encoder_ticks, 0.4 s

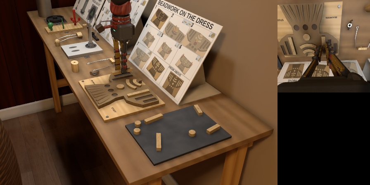R joints -4 24 53 53 0 50 25, 697 43 71, -1 0 -100, 36 93 0, 12. Torso joints 260. Camera -22 -696 579, 63 58 -52, 67 -74 0
2007,2323,2647,2650,2049,2620,2330,12,260

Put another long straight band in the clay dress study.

2006,2328,2650,2649,2052,2612,2330,0,260
